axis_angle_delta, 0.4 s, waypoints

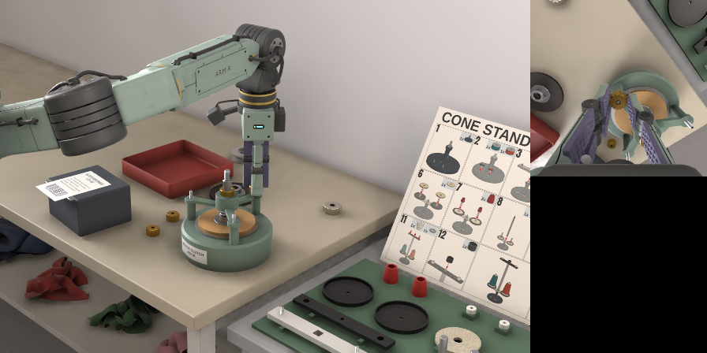R 595 -324 914, 0 0 -100, -69 -73 0, 23. Base. Camera -433 -1293 1571, 67 62 -42, 69 -73 2

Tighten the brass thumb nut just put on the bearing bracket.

position: 0.0 0.0 0.1; rotation: 0.00 0.00 -1.00 52.2; gripper: 1.5
base: 0.0 0.0 0.0
